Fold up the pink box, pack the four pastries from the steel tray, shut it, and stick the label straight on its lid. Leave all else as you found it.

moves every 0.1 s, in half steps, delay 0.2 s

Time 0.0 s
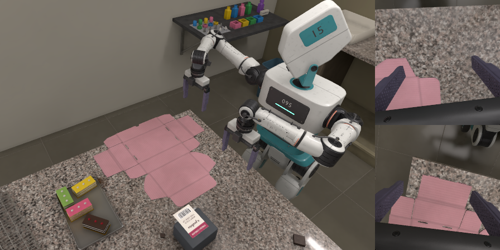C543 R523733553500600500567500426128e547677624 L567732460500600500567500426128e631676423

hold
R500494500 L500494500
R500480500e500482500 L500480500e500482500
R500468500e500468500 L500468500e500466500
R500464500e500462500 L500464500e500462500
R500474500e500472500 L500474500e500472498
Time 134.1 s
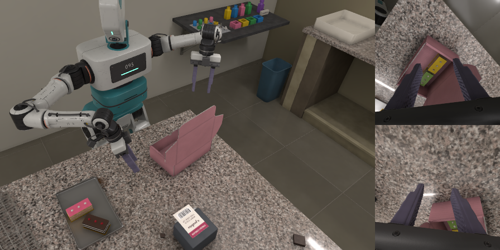C543 R461734444537593501475509596051e362682456 L528698531495597475600505498060e543667614

R456504407504528497500e483498506
R458504408504528499500
R456504407503528496500
R456506407503528496500
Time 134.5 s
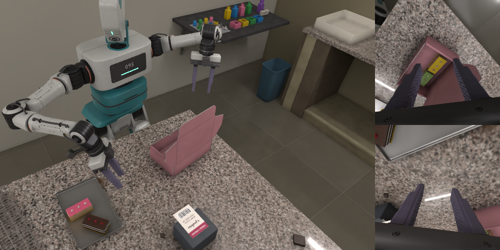C543 R449734424539592497496505600051e355684458 L528698531495597475600505498060e543667614

R456506405503528496500
R459508410502526498500
R467520427502522498500
R476528449500516498500
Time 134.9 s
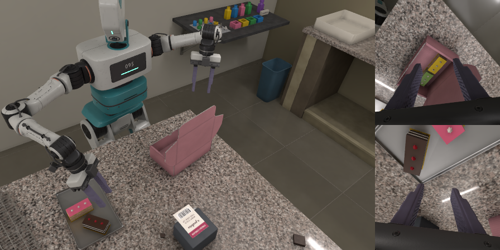C543 R438736401541591491520501598051e356685458 L528698531495597475600505498060e543666614

R487520474
R497506492
hold
hold
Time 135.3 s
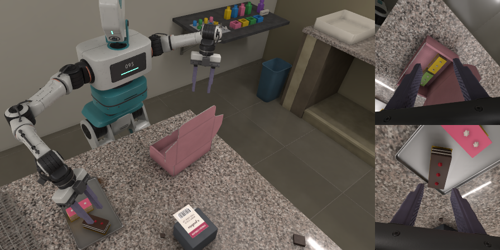C543 R433740392541591488529500596051e357686457 L528698531495597475600505498060e543666614

R500528500500502500500
R498554502e492508499
R498562502
R500554500
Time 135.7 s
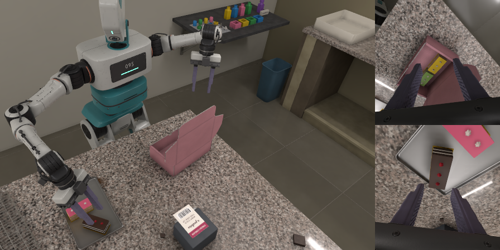C543 R433744392540591488529500596051e357687457 L528698531495597475600505498060e543666614

R498544500
R500530500
R500516500
hold
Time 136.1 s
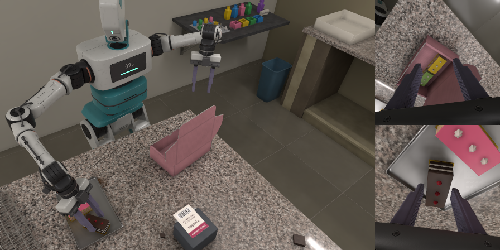C543 R433754392540591488529500596051e357689457 L528698531495597475600505498060e543666614

hold
R500498500500500500497
hold
hold
hold
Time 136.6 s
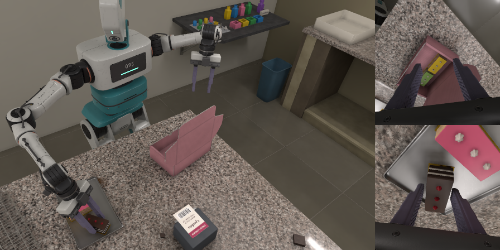C543 R433756392541591488529500596051e357690457 L528698531495597475600505498060e543666614

R500500500500500500497
hold
R500500500500500500497
hold
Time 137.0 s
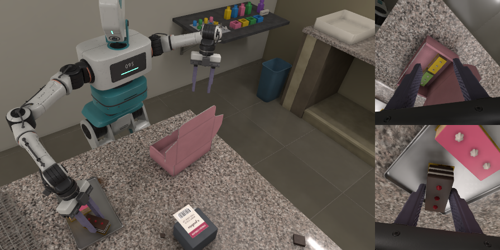C543 R433756392541591487529500596045e357690457 L528698531495597475600505498060e543666614

R500500500500500500497
hold
R500502500500500500497
hold
R500502500500500500497
R500500500500500500497
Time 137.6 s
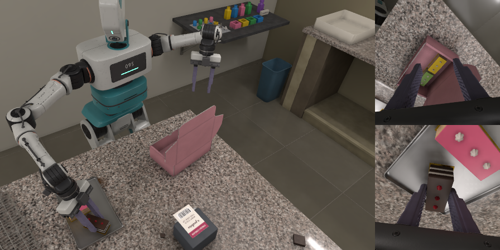C543 R433756392541590487529500596039e357690457 L528698531495597475600505498060e543666614

R500500500500500500497
R500500500500500500497
R500500500500500500497
R500500500500500500497
R500500500500500500497
R500500500500500500497
R500500500500500500497
R500500500500500500497
R500500500500500500497
R500494500500500500497
R502458502500500500497
R505418507500498500497
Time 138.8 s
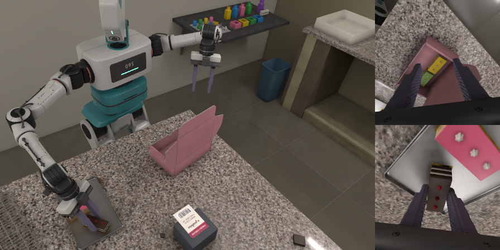C543 R433756392541590487529500596035e357690457 L528698531495597475600505498060e543666614

R517408524500492500497
R531422544500486500497
R544448564500480500497e502480500
R554472578500476500497
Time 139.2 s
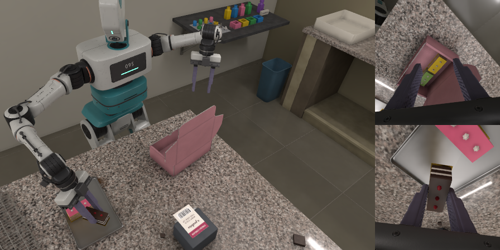C543 R435742395541590488527500596034e356687457 L528698531495597475600505498060e543666614

R560484584502474500497
R559488586502474500500
R557488586500474500497
R557488586500474500500
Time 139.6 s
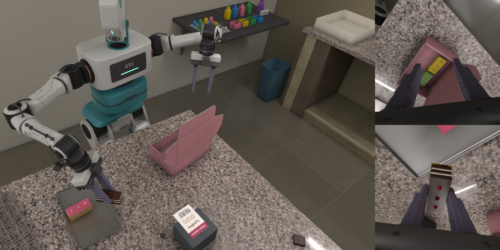C543 R446734411542591495510500599034e357684457 L528698531495597476600505498060e543666614

R559490586502474500497e531488492
R558490584502474500500
R558490584500474498500
R557494586500474498497
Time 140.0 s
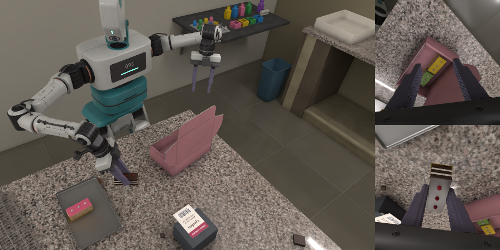C543 R459732430542591504491500600034e362683456 L528698531495597476600505498060e543666614

R557496586502474500500
R557500586502474500500
R557504586500474500500e557494495
R557504586500474498500e561492498
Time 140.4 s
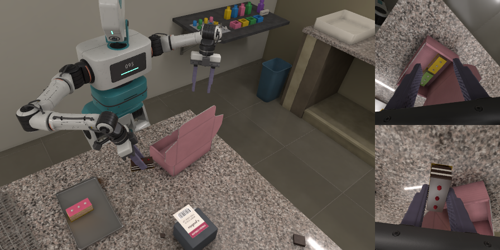C543 R472730448540591512471500596034e372682454 L528698531495597476600505498060e543666614

R557502586500474498500e564496500
R556504584500474500500e568498503
R556504584500474500500e570498507
R555506586502474498500e571500511
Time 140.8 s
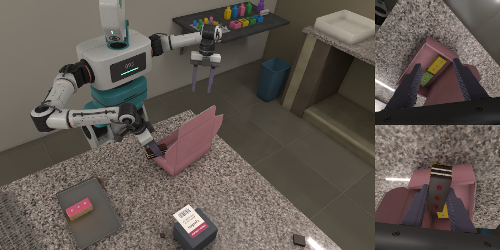C543 R485731467537591520453500588034e385681453 L528698531495597476600505498060e543666614

R556512584502476498500
R554520580500478500500
R551538573500484500500
R546558564500490498500
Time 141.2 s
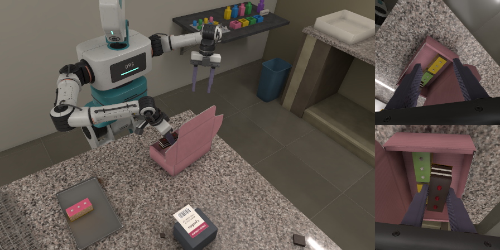C543 R497733486532591527436500577034e402681455 L528698531495597476600505498060e543667614

R537574553500494498500
R531578542e536532517
R524566531e524526513
R517548522500502498515e519520511
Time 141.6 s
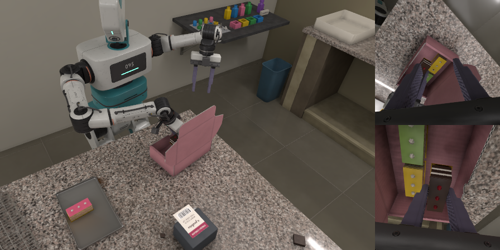C543 R507745501529591530429500571034e415687460 L528698531495597476600505498060e543667614

R509526511
R502508502500500500500
hold
hold
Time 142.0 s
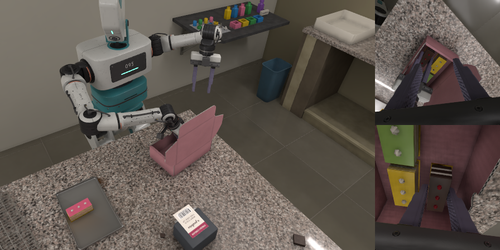C543 R512756506530590530430500571048e420691462 L528698531495597476600505498060e543666614

hold
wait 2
R491458489
R481418475
R472406464
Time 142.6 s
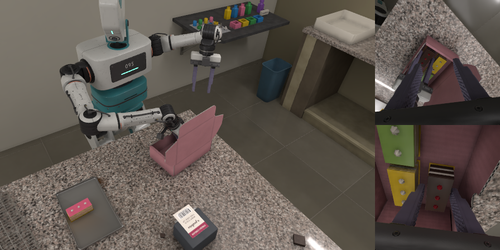C543 R511755506530591530429499571049e420691462 L528698531495597475600505498060e543666614

R465418459e462460483
R452438447498500502500e452464482
R440460438497502504500
R430478430497502504500
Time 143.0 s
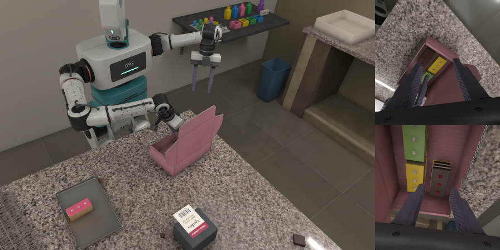C543 R504736497530591530430500571049e413683459 L528698531495597475600505498060e543666614

R429488426497502504503
R427496428497502504500
R429498428497502504500e433498489
R429496426497502504500e434496493
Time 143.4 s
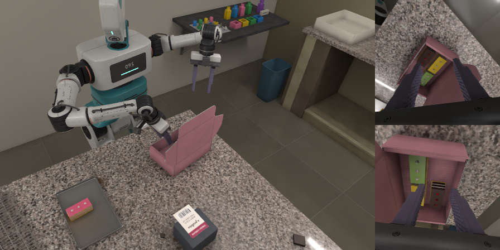C543 R487732480529592527431500572049e394681454 L528698531495597475600505498060e543667614

R427496428497502504500e434498497
R427496428497502504500e439500500
R427496426497502506500e443502503
R429498426497502506500e447498505
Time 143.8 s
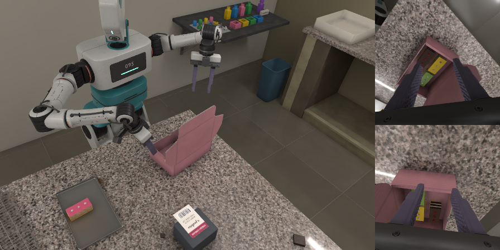C543 R473731466528593525432500573052e382681453 L528698531495597475600505498060e543666614

R429500428497502504500
R429502428497502504500
R427506428496502503500
R427508426496502503500
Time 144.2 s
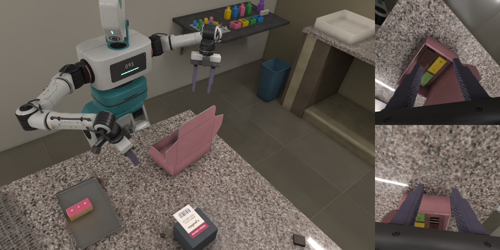C543 R457730450526594523433500574052e370681454 L528698531495597475600505498060e543666614

R427508426497502504500
R429508428497502506500
R429508428
R429508426496504503500e479494507
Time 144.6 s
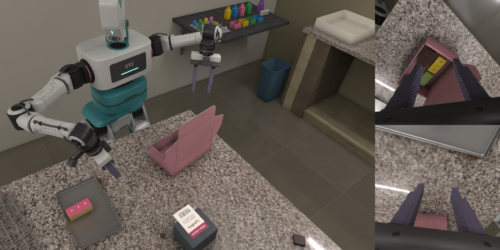C543 R438732432523595521434500575052e360683456 L528698531495597475600505498060e543666614

R427508426496504503500
R429510428496502503500
R430516430497502504500
R447528445497502504500
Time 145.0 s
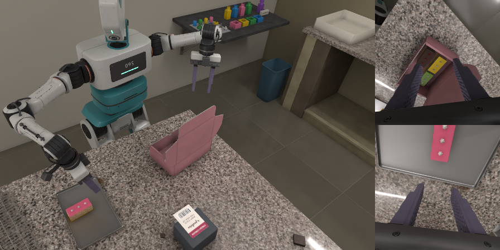C543 R424733418522596519436500577052e357682457 L528698531495597475600505498060e543666614

R464538465
R482526482
R495508493
hold
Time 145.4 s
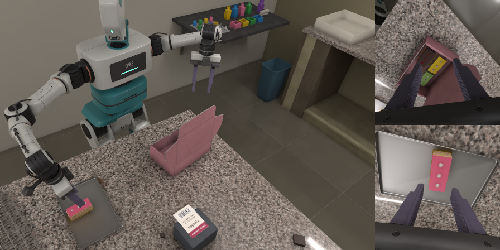C543 R414740408521596518436499577052e358684457 L528698531495597475600505498060e543666614

hold
R500526502
R500554502
R500562502
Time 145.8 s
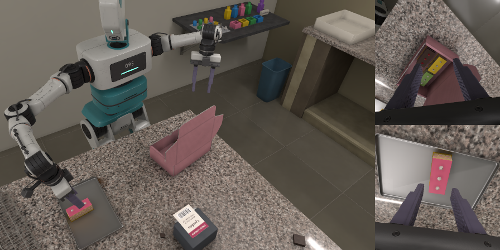C543 R414742407520596517437500577052e357685457 L528698531495597475600505498060e543666614

R500556502
R500544500
R500530500
R500514500
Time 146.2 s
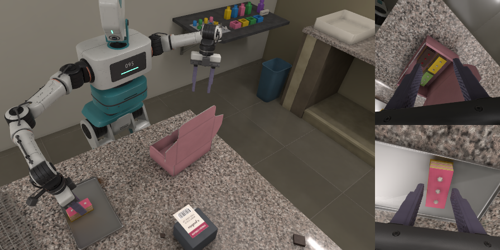C543 R413754408520596517436500577052e356689457 L528698531495597475600505498060e543666614

hold
R500500500
R500500500498500500497
hold
hold
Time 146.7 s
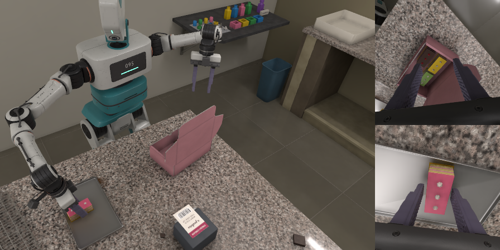C543 R414756408520596517437500577052e356689458 L528698531495597475600505498060e543666614

hold
R500500500500500500497
hold
R500500500500500500497
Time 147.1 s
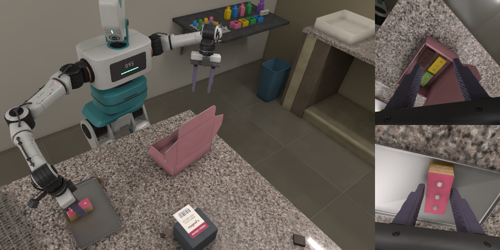C543 R413756408521597516437501577049e356689458 L528698531495597475600505498060e543666614

hold
R500500500500500500497
hold
R500500500500500500497
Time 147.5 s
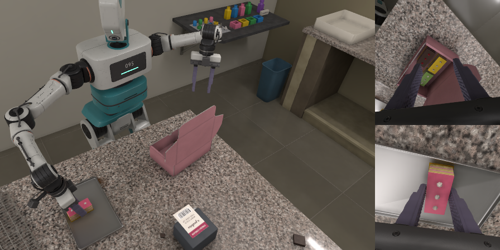C543 R413756408520597516437501577043e356689458 L528698531495597475600505498060e543666614

hold
R500500500500500500497
R500500500500500500497
R500500500500500500497
R500500500500500500497
R500500500500500500497
R502476500500500500497
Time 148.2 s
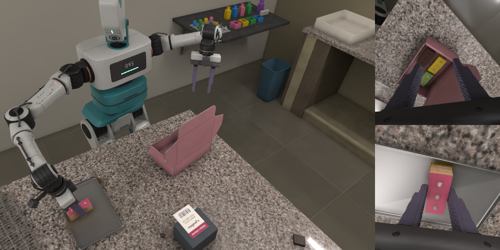C543 R413756408520597516437500577037e356689458 L528698531495597475600505498060e543666614

R504432503500500500497e504474499 Le498500500
R514408514500498500497
R532412532500498500497
R552436551502498500497
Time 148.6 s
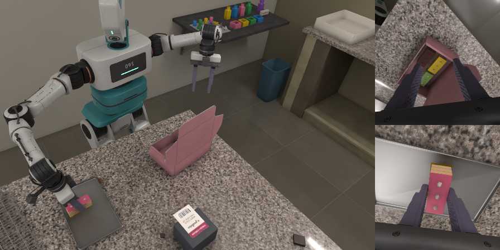C543 R414747408521597516436501577036e356687458 L528698531495597476600505498060e543666614

R566462565502498502497
R573480572500498500497
R575486574500498500497
R575488574502498500497e525488493
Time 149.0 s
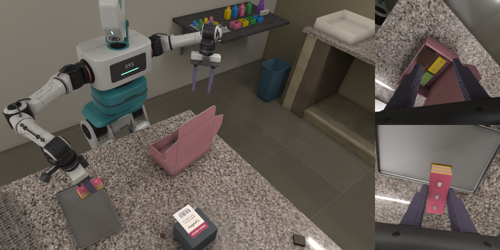C543 R427735420519597516435500576035e357683457 L528698531495597475600505498060e543666614

R577488575502496498497
R575486574502496498497
R575490574502498500497
R577492575500498500497
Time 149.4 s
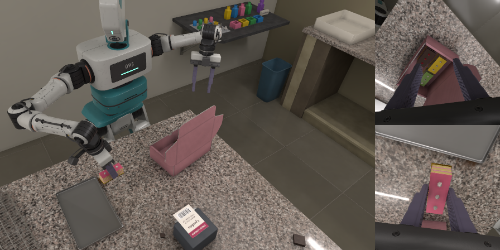C543 R445731438519597517433500575034e364681455 L528698531495597476600505498060e543666614

R577496575500496498497
R575500574500496498497e553490495
R575504574e563490496
R575504574502498500497e567492499 Le501504496
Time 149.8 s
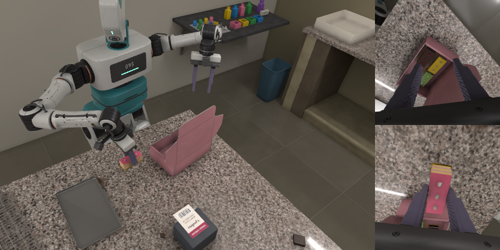C543 R460731453519597517432500573034e373681454 L528698531495597476600505498060e543666614

R575506574
R577504573500498498500
R577504575500496498497
R571516572
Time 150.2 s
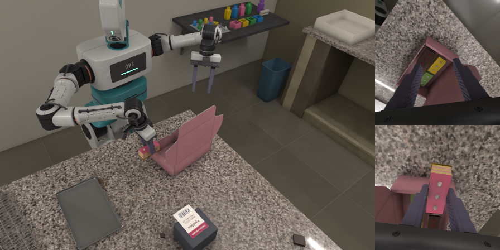C543 R479732471518597518431500572034e393679454 L528698531495597476600505498060e543667614

R564536567500498498500e566504517
R546562552
R522586531
R504590515
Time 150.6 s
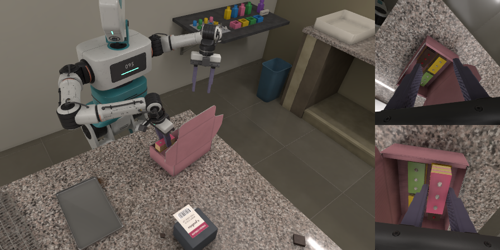C543 R493740485518597518430500571034e407681457 L528698531495597475600505498060e543667614

R497574506
R496546503500500500515
R498520502
hold
